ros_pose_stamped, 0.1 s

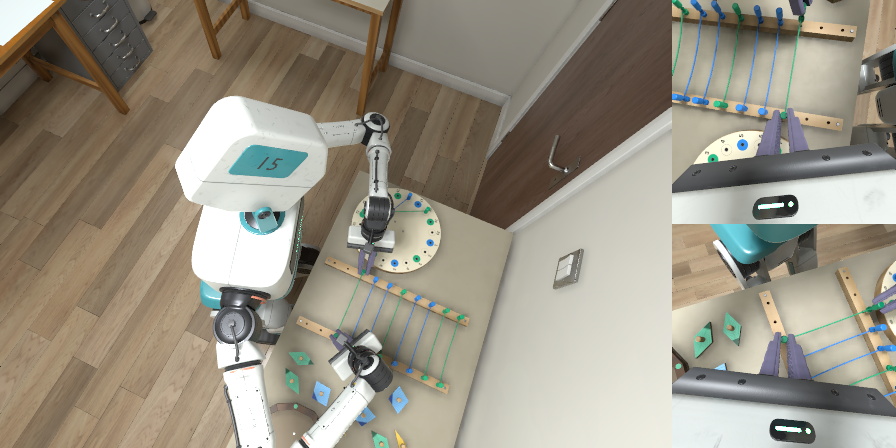R 280 -216 68, -33 33 -88, 71 71 0, 12. L 340 -10 68, 0 -39 -92, -100 0 0, 12. Base. Camera 235 -307 1184, 0 36 -93, 99 11 5
right_pose: {position: {x: 0.2802, y: -0.2159, z: 0.0676}, orientation: {x: -0.372, y: -0.896, z: -0.094, w: 0.223}}
right_gripper: {position: 0.0121}
left_pose: {position: {x: 0.3404, y: -0.0098, z: 0.0683}, orientation: {x: 0.692, y: -0.694, z: 0.142, w: 0.140}}
left_gripper: {position: 0.0124}
base: {forward: 0.0000, left: 0.0000, turn_left: 0.000}

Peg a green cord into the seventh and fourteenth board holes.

right_pose: {position: {x: 0.2855, y: -0.1998, z: 0.1006}, orientation: {x: -0.376, y: -0.894, z: -0.095, w: 0.223}}
right_gripper: {position: 0.0000}
left_pose: {position: {x: 0.3435, y: 0.0060, z: 0.1013}, orientation: {x: 0.692, y: -0.694, z: 0.141, w: 0.140}}
left_gripper: {position: 0.0005}
base: {forward: -0.0001, left: 0.0000, turn_left: 0.000}
